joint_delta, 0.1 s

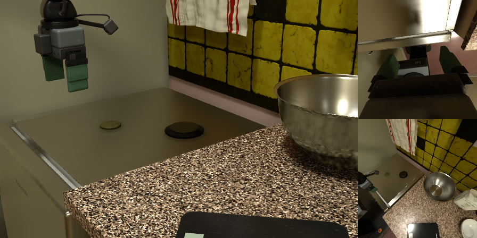R joints 15 -3 129 0 54 -15, 362 -79 191, 0 0 -100, 0 -100 0, 94. Torso joints 517. Camera 12 -879 417, 58 73 -35, 78 -63 -2

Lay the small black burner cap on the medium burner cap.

hold
